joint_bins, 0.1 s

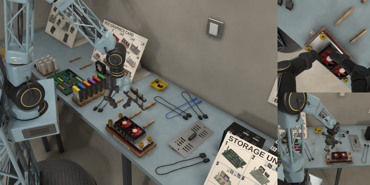R joints -27 8 -39 136 9 37 0, 472 -63 150, 2 1 -100, 95 -32 1, 25, tips 0 -25 175, 30 117 163, 0 23 178, -30 116 164. Torso joints 435. Base. Camera 275 -1038 983, 23 76 -61, 96 -28 0

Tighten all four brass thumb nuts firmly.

134 122 127 125 123 136 102 45 128 128 128 128 128 127 128 128 128 128 128 127 128 128 128 128
